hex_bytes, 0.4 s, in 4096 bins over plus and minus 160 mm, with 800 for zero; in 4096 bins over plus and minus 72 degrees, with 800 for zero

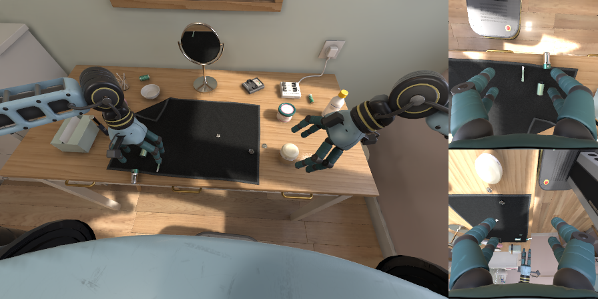R 202 403 234, -50 87 5, -10 0 -100, 86, tips 19 -51 131, 19 52 131, -19 52 131, -19 -52 131. L -242 472 253, 0 99 -13, -100 0 2, 87, tips 19 51 131, 19 -52 131, -19 -52 131, -19 52 131. Base. Head 6 60. Camera 618, 0 87 50, 100 0 0

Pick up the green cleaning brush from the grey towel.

8008008008008008008748008B380080075A80080075A8008008A68007E37FF88D8007FA8009A78007117058008DA71E8008DA71E80072671E800800800800800
